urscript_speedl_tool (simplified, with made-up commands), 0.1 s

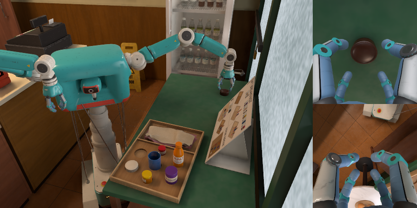R -478 620 930, -1 100 0, 96 1 -30, 32, tips 0 -22 123, 23 0 123, 0 23 123, -23 0 123. L 425 782 1366, 0 100 1, 39 1 -92, 77, tips 0 45 123, 45 0 123, 0 -45 123, -45 0 123. Base. Camera 841, -2 55 83, 100 3 0

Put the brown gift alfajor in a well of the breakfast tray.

right: speedl(in_tool([0.000, 0.000, 0.000, 0.00, 0.00, 0.00]), a=5)
right: rq_move(190)
right: set_thumb([0.000, 0.000, 0.000])
right: set_index([0.000, 0.000, 0.000])
right: set_middle([0.000, 0.000, 0.000])
right: set_ring([0.000, 0.000, 0.000])
left: speedl(in_tool([0.002, -0.004, 0.095, 0.00, 0.00, 0.00]), a=5)
left: rq_move(99)
left: set_thumb([0.000, 0.000, 0.000])
left: set_index([0.000, 0.000, 0.000])
left: set_middle([0.000, 0.000, 0.000])
left: set_ring([0.000, 0.000, 0.000])
set_base([0.000, 0.000, 0.00])
